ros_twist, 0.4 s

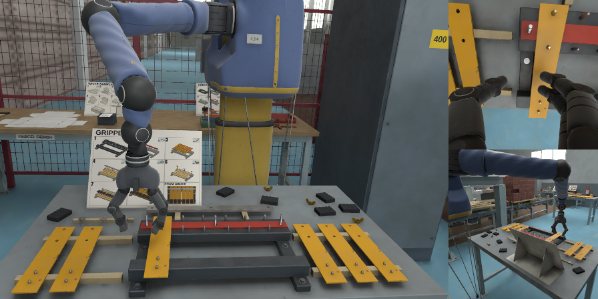R 827 -515 117, -1 0 -100, 6 100 0, 62, tips 0 -43 176, 15 42 178, -15 42 178. Base. Camera 1699 -451 607, -94 17 -30, 17 98 5

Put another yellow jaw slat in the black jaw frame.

twist: {linear: {x: -0.018, y: -0.209, z: -0.025}, angular: {x: -0.01, y: -0.01, z: 0.00}}
gripper: {position: 0.063}
thumb: {thumb_x: 0.000, thumb_y: 0.000, thumb_z: 0.000}
index: {index_x: 0.000, index_y: 0.000, index_z: 0.000}
middle: {middle_x: 0.000, middle_y: 0.000, middle_z: 0.000}
cmd_vel: {linear: {x: 0.000, y: 0.000}, angular: {z: 0.000}}
